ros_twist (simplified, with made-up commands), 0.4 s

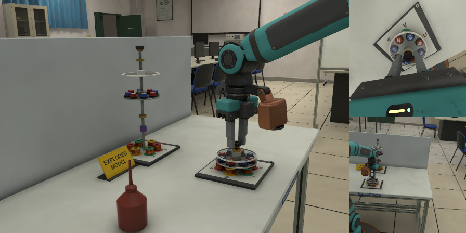R 464 -95 84, 0 0 -100, -38 -93 0, 32. Camera 152 695 358, 53 -82 -23, -84 -54 -2

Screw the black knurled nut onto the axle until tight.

twist: {linear: {x: -0.001, y: -0.002, z: 0.000}, angular: {x: 0.00, y: 0.00, z: -0.07}}
gripper: {position: 0.018}
